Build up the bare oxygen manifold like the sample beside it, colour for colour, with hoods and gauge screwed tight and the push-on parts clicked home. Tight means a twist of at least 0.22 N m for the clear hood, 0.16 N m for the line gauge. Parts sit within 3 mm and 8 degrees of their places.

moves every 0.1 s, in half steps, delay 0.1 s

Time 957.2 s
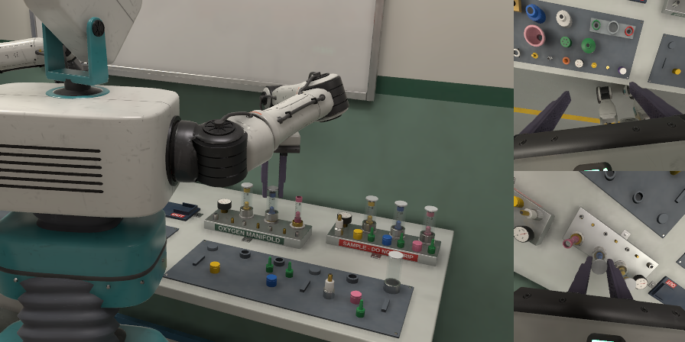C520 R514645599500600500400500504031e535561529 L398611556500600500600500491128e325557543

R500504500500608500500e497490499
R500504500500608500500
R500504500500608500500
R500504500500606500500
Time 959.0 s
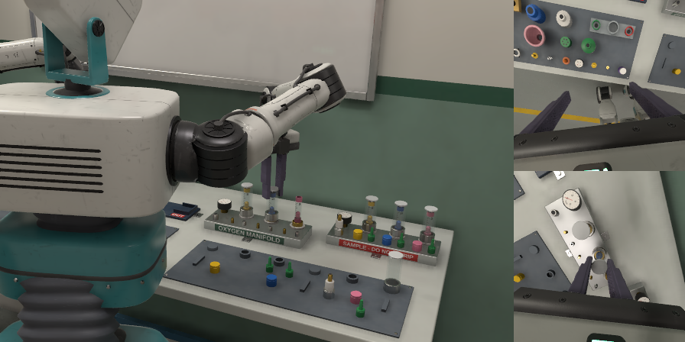C520 R514645599500600500583500556031e533556530 L398611556500600500600500491128e325557543

hold
hold
R499498498500494500500
R500498500500480500500
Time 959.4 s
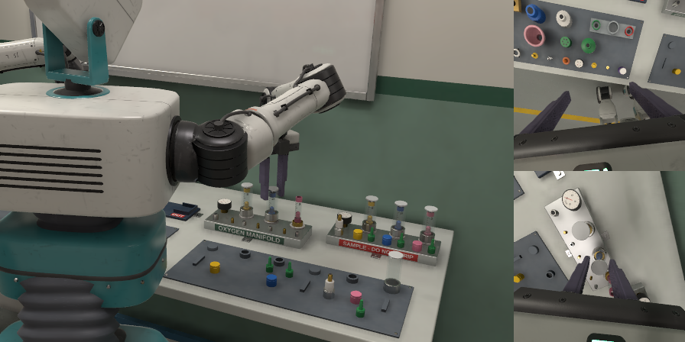C520 R514645599500600500583500556041e533557530 L398611556500600500600500491128e325557543

R500498500500454500500
R500500500500422500500
R500500500500402500500
R500500500500394500500
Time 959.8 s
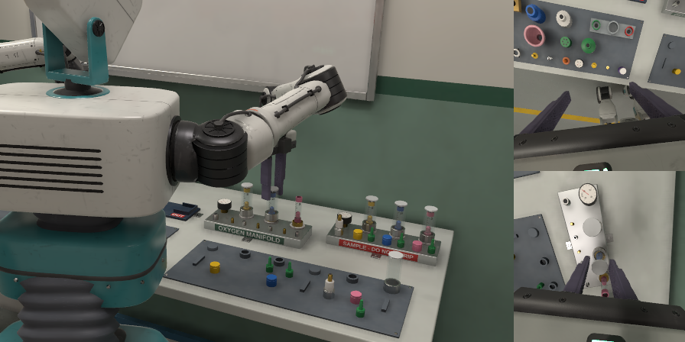C520 R514645599500600500558500581041e534558530 L398611556500600500600500491128e325557543

R500500500500394500500
R500500500500394500500
R500500500500394500500
R500500500500394500500
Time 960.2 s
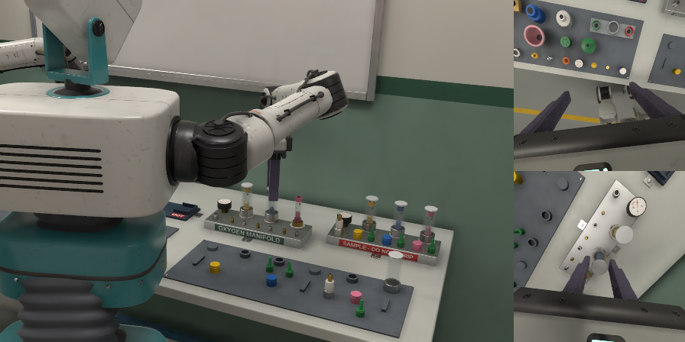C520 R514645599500600500481500598041e535560529 L398611556500600500600500491128e325557543

R500500500501394502500e504504498
R502500499501392502500
R500500500502392499500
R498500501502394499500
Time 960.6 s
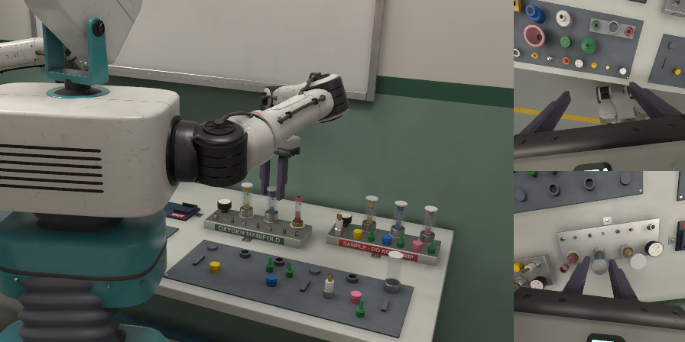C520 R514645599499600500416500554041e536561529 L398611556500600500600500491128e325557543

R500500500500394500500
R500500500500394500500
R500500500500394500500e500500500
R501500502500394500500
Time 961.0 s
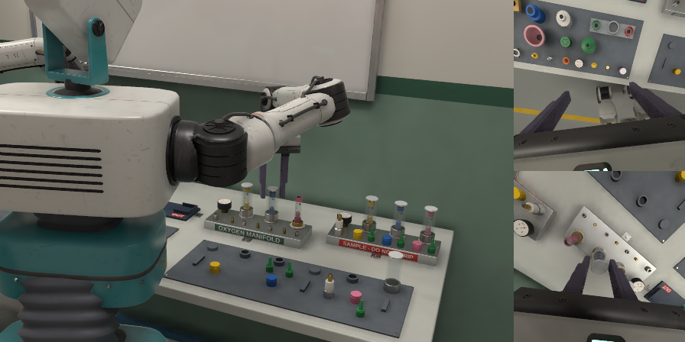C520 R513645599500600500406500466041e537563529 L398611556500600500600500491128e325557543

R501500502500394500500
R500500500500394500500
R499500498500394500500
R499500498500394500500
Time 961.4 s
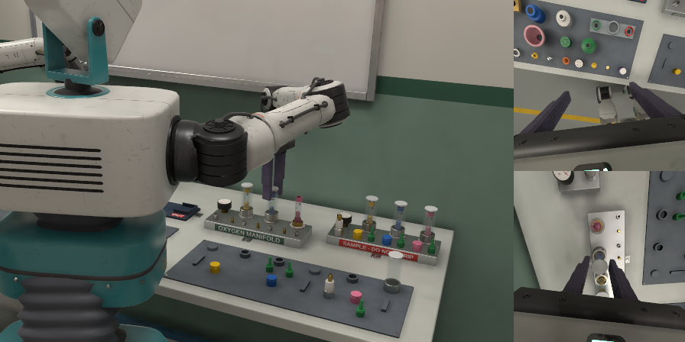C520 R514645599500600500451500413041e537564529 L398611556500600500600500491128e325557543

R500500500500394500500
R501500502500394500500e498498501
R500502500500394500500
R500500500500392500500
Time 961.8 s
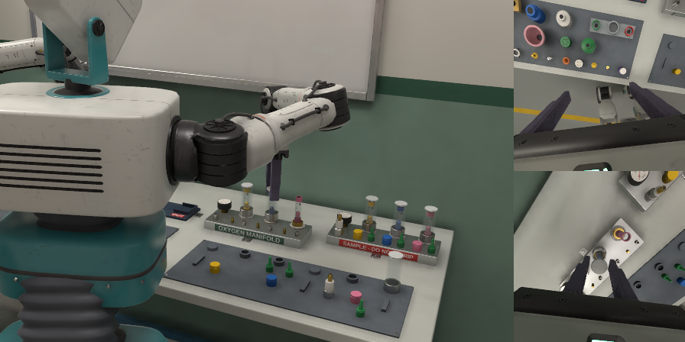C520 R514645599500600500529500404041e537565529 L398611556500600500600500491128e325557543

R502500499500392500500
R500500500500394500500
R500500500500394500500
R500500500500394500500
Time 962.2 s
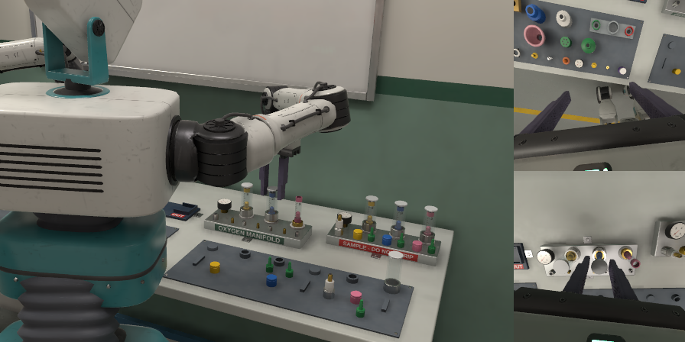C520 R514645599500600500594500465041e537567528 L398611556500600500600500491128e325557543

R500500500500418500500
R500500500500462500500
R500500500502490499500
hold
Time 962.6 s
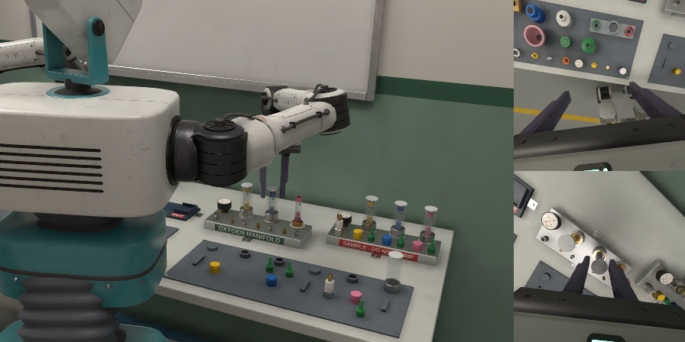C520 R514645599500600500599500512041e538568528 L398611556500600500600500491128e325557543

R500500500500502500486
hold
hold
hold
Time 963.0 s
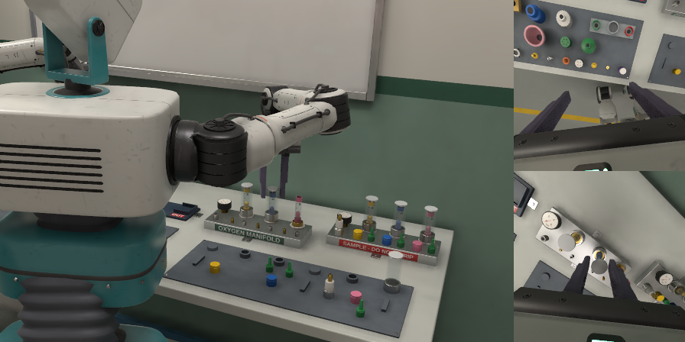C520 R514645599500600500599500512031e538568528 L398611556500600500600500491128e325557543

hold
R500500500500500500494
R500500500500522500500
R500500500500564500500e498492501
R500500500500592500500
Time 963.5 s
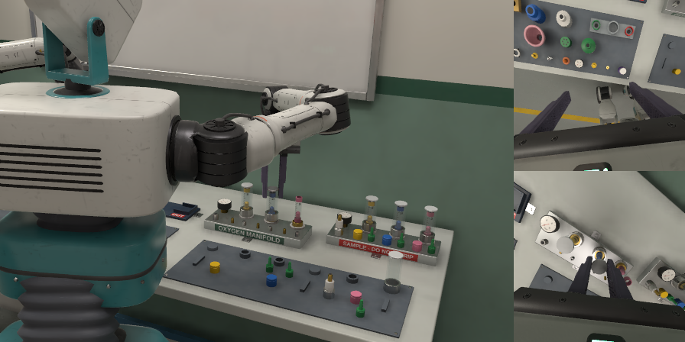C520 R514645599500600500600500498031e538568528 L398611556500600500600500491128e325557543

R500500500500602500500
R500500500500602500500
R500500500500602500500
R500500500498602501500e496492502
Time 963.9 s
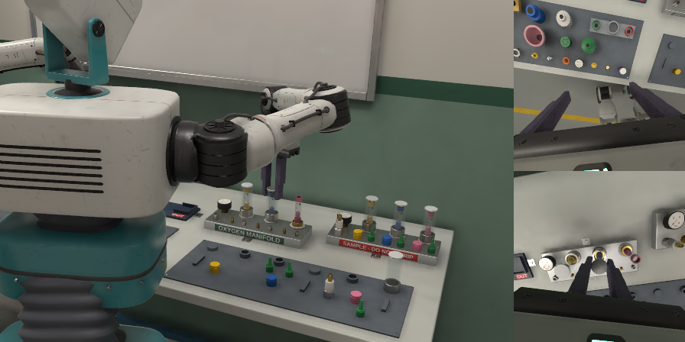C520 R514645599500600500564500423031e537567528 L398611556500600500600500491128e326557543

R500500500498602501500
R500500500500604500500
R500500500500604500500
R500500500500602500500
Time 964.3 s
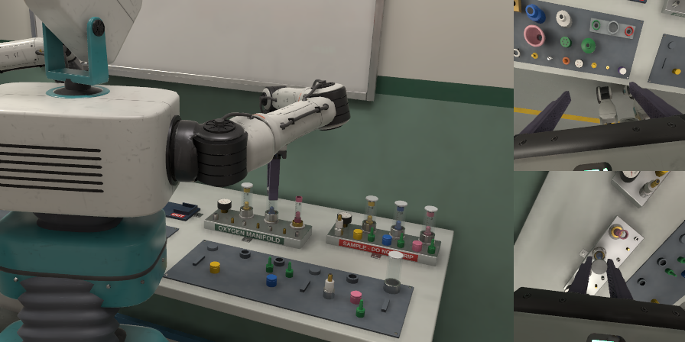C520 R514645599500600500500500400031e537565529 L398611556500600500600500491128e325557543

R500500500500602500500e496490502
R500500500500602500500
R500500500500602500500
R500500500501602502500
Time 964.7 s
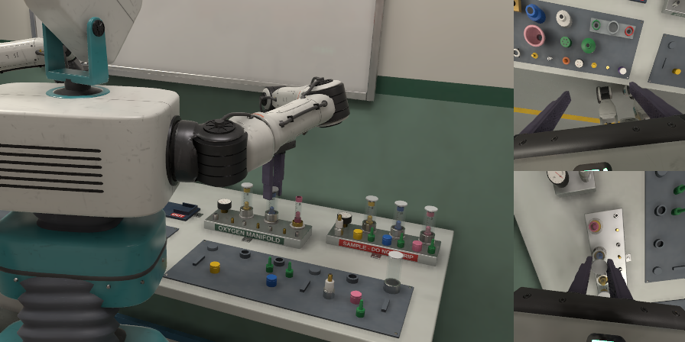C520 R514645599500600500430500429031e536564529 L398611556500600500600500491128e325557543

R500500500501602502500
R499500498500602500500
R499500498500604500500e496490502
R499500498501604502500
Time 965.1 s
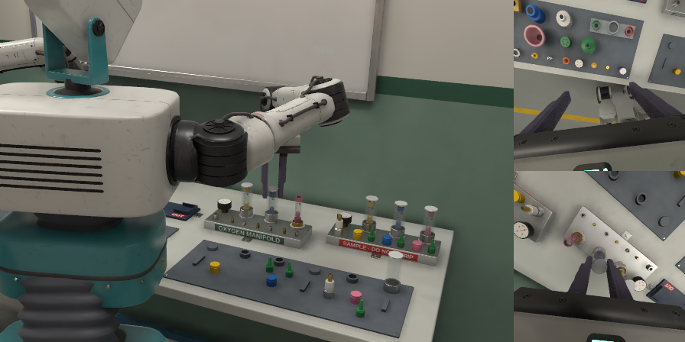C520 R514645599500600500400500499031e536563529 L398611556500600500600500491128e325557543

R499500498500602500500
R499500498500602500500
R499500498501602502500
R499500498500602500500e496490502
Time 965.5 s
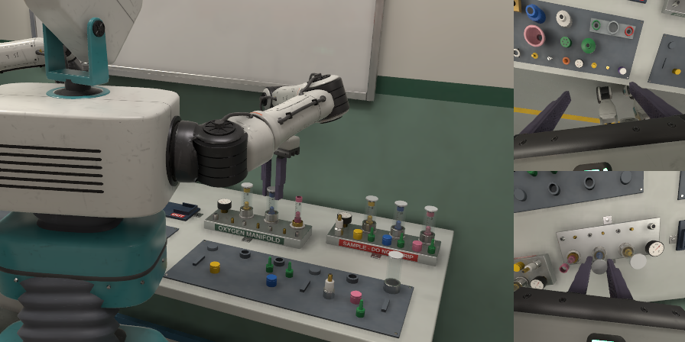C520 R514645599500600500435500576031e536561529 L398611556500600500600500491128e326557543

R497500499500602500500
R497500499501602502500
R497500499501602502500
R497500499501602502500
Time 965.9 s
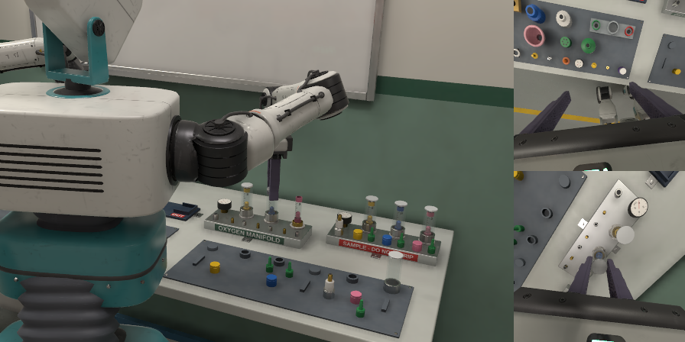C520 R514645599500600500508500600031e535560529 L398611556500600500600500491128e326557543

R498500501501602502500e494484501
R498500501501602502500
R498500501500602500500
R498500501500580500500
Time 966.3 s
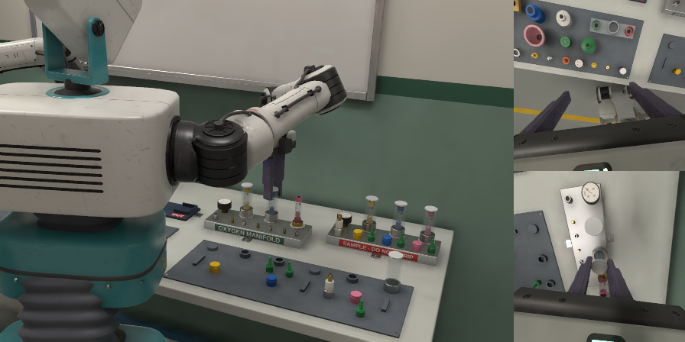C520 R514645599500600500569500572031e534557530 L398611556500600500600500491128e325557543

R498500501500538500500
hold
hold
R498500501500500500510
hold
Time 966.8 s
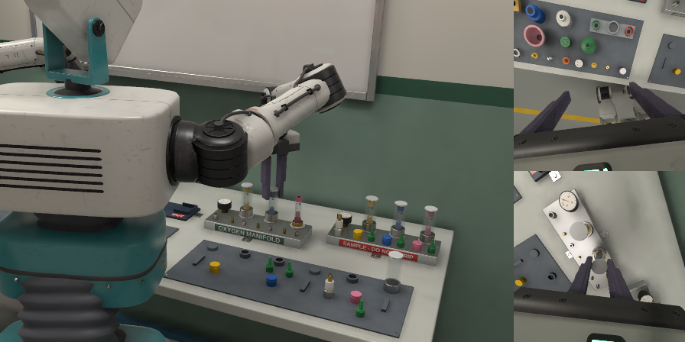C520 R514645599500600500586500552031e533556530 L398611556500600500600500491128e325557543

hold
hold
R502500499500492500500
R502500499500452500500
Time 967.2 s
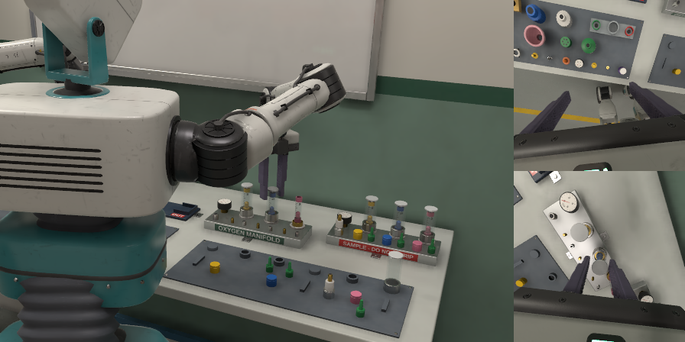C520 R513645599500600500585500552041e533557530 L398611556500600500600500491128e325557543

R502500499500412500500
R500500500500394500500
R500500500500390500500
R500500500500390500500
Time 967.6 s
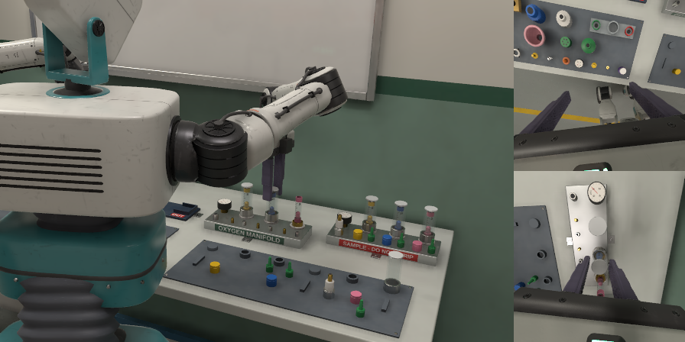C520 R514645599500600500546500589041e534558529 L398611556500600500600500491128e325557543

R500502500500392500500
R500500500500392500500
R502500499500390500500
R500500500501390502500e504502496
